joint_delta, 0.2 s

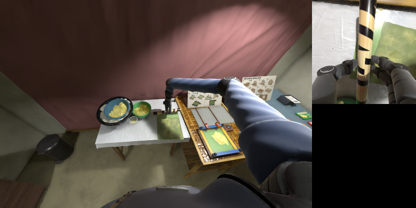R joints 73 32 -99 73 -69 -8 -51, 852 -251 57, 0 0 -100, -100 -3 0, 31, tips 0 -27 176, 15 26 177, -15 26 178. Torso joints 872. Base. Camera 139 -19 935, 69 -11 -72, -16 -99 0

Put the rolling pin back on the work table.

R497486499477503504492485t500515495i500489497m500488496 B500500500
